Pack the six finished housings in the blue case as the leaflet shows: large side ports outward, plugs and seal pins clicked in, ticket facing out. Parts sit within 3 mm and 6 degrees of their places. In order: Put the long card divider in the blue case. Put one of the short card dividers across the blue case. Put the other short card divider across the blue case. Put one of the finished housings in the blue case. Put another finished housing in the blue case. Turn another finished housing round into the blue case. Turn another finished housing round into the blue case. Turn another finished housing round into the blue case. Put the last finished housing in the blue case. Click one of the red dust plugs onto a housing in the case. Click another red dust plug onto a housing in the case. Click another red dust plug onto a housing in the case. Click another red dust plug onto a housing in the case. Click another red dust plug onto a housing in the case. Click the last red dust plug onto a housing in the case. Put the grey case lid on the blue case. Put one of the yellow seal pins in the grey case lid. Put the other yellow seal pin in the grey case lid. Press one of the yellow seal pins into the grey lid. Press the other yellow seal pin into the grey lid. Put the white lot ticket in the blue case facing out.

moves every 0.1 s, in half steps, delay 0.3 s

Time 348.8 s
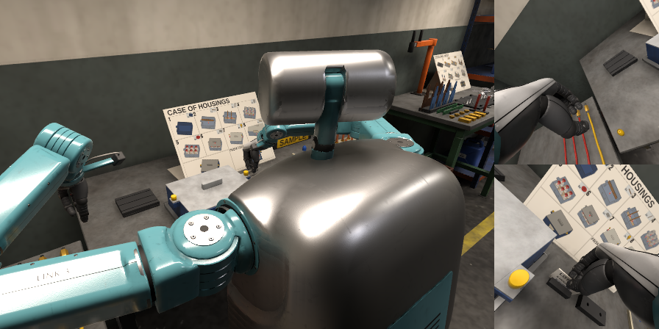C528 R506636500500600500443500582000t515538624i521555625m504553626e593583478 L409603390501600500572499431026t515474624i521433625m504433625e417575303

Rt501513496i499494498m500495498
Rt501512496i499493497m501494497
hold
R500492500i500493497
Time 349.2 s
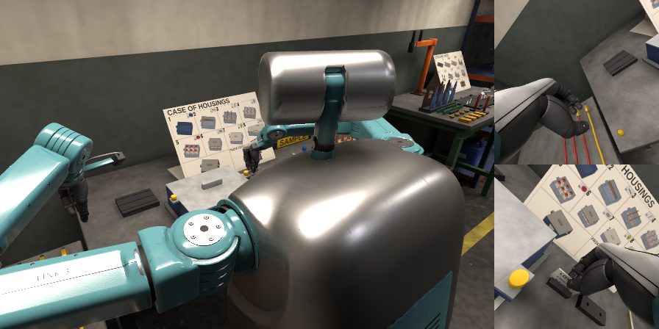C528 R506636500500600500443500582000t515540624i521553625m504553626e593583478 L409603390501600500572499431026t515474624i521433625m504433625e417575303

R500480500
R500460500
R500440500e500468500
R497424488e500460500
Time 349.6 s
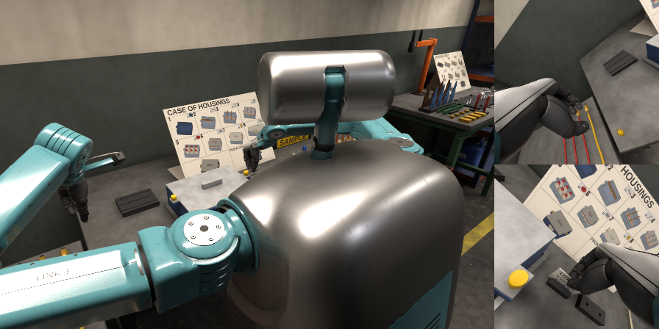C528 R506635500500600500443500582000t515540624i521553625m504553625e593583478 L409603390501600500572499431026t515474624i521433625m504433625e417575303

R490414465e489458500
R483420438e478462500
R479436416e470462499
R475456402
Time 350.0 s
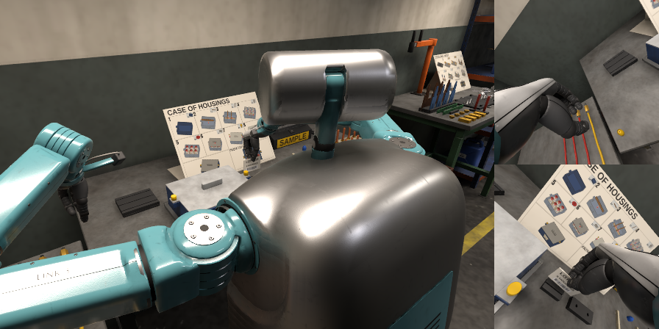C528 R505621498500600500443500582000t515540624i521553625m505552625e594577478 L409603390501600500572499431026t515474624i521433625m504433625e417575303

R473470397
R471480393
R473486390
R473494390
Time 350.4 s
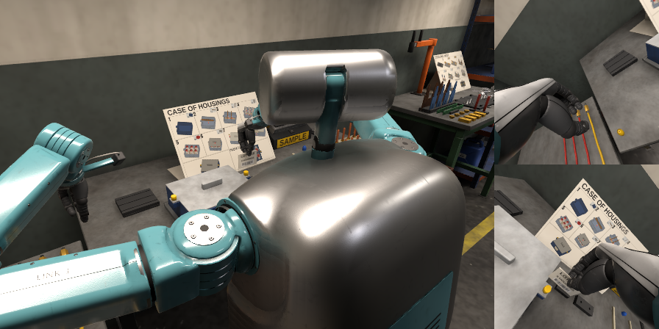C528 R500608478500600500443500582000t515540624i521553625m505552625e585569478 L409603390501600500572499431026t515474624i521433625m504433625e417575303

R471500391e420480485
R471510393e412480475
R471518393e412476469
R477536412e427478469
